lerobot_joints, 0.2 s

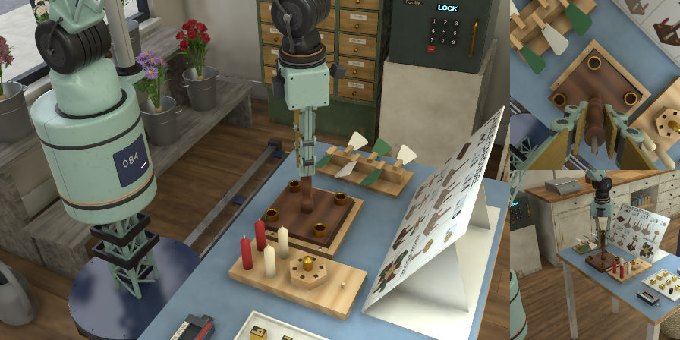R joints 2 31 116 0 33 141, 697 -23 1007, 0 0 -100, 60 -80 0, 26. Torso joints 157. Camera 1117 -873 1666, -44 68 -58, 86 50 -7
{"j1.pos": 2.1, "j2.pos": 31.3, "j3.pos": 116.1, "j4.pos": 0.4, "j5.pos": 32.6, "j6.pos": 141.0, "grip.pos": 15, "t1.pos": 156.6}

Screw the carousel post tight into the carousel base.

{"j1.pos": 2.1, "j2.pos": 31.3, "j3.pos": 116.0, "j4.pos": 0.3, "j5.pos": 32.6, "j6.pos": 141.7, "grip.pos": 22, "t1.pos": 156.6}
